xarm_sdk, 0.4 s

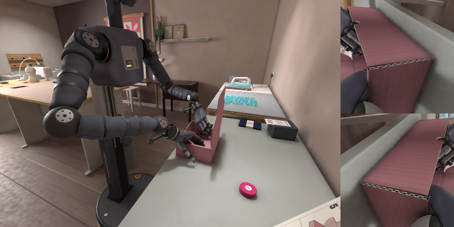R 512 -134 889, 70 -14 -70, 7 99 -13, 60, tips 14 9 124, 21 84 125, 4 84 125, -13 84 121, -28 87 109. L 527 113 892, 71 6 -70, 4 99 12, 60, tips 15 -9 124, 21 -85 125, 4 -85 125, -13 -85 122, -28 -87 109. Base. Camera 637 -700 1316, -37 85 -37, 92 39 -1
right.set_servo_cartesian([512.1, -134.3, 888.7, -169.7, 44.8, -177.0])
right.set_gripper_position(529)
right.move_thumb(14.4, 9.2, 124.4)
right.move_index(20.8, 83.8, 125.2)
right.move_middle(3.7, 84.1, 125.3)
right.move_ring(-12.8, 84.4, 121.5)
right.move_little(-28.0, 87.1, 108.9)
left.set_servo_cartesian([527.3, 112.7, 892.0, 170.3, 44.8, 170.9])
left.set_gripper_position(532)
left.move_thumb(15.1, -9.4, 123.9)
left.move_index(21.0, -84.5, 125.4)
left.move_middle(3.7, -84.5, 125.0)
left.move_ring(-12.7, -85.4, 122.0)
left.move_little(-27.6, -87.1, 109.2)
base.move(0.0, 0.0, 0.0)

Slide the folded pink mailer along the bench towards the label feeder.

right.set_servo_cartesian([508.7, -134.6, 913.9, -172.2, 40.7, -178.2])
right.move_thumb(14.5, 9.3, 124.4)
right.move_index(20.7, 84.4, 125.8)
right.move_ring(-12.7, 84.7, 121.2)
right.move_little(-27.9, 86.3, 109.7)
left.set_servo_cartesian([521.8, 112.3, 913.2, 172.0, 40.9, 172.5])
left.move_thumb(15.2, -9.6, 123.9)
left.move_index(21.1, -84.3, 125.4)
left.move_middle(3.7, -83.9, 124.9)
left.move_ring(-12.8, -85.2, 122.0)
left.move_little(-27.6, -87.2, 109.2)
base.move(-0.1, 0.0, 0.0)
